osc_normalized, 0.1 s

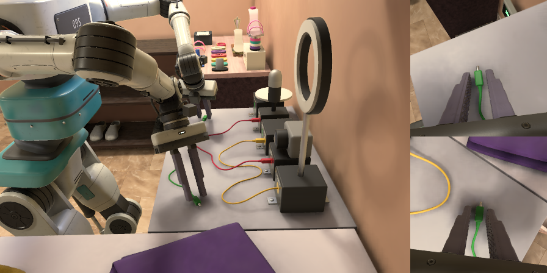R 444 -211 23, 25 -43 -87, -87 -50 0, 26. L 439 252 23, 11 49 -87, 98 -21 0, 26. Base. Camera 527 -859 529, -7 88 -47, 100 5 -5

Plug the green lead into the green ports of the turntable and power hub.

[0.003, 0.003, -0.003, 0.000, 0.000, 0.000, 0.60, 0.001, 0.003, -0.007, 0.000, 0.000, 0.000, 0.60, 0.000, 0.000, 0.000]
